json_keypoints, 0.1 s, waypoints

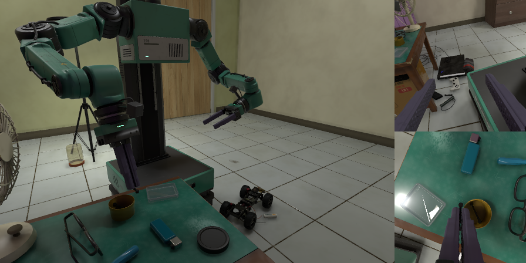R 499 -324 66, 30 7 -95, 18 -98 -1, 3. L 294 95 87, -20 -91 -37, -97 23 -5, 80. Camera 932 -483 318, -75 59 -29, 62 78 -1
{"right": {"points": [462.7, -332.4, 180.3, 496.6, -313.2, 66.3, 500.8, -335.5, 66.0]}, "left": {"points": [317.9, 204.0, 131.6, 245.6, 107.0, 84.2, 342.6, 83.5, 89.4]}}

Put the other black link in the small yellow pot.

{"right": {"points": [470.5, -349.1, 179.8, 502.7, -337.2, 64.3, 503.7, -357.1, 64.3]}, "left": {"points": [317.6, 203.8, 131.6, 245.2, 106.8, 84.1, 342.3, 83.3, 89.5]}}
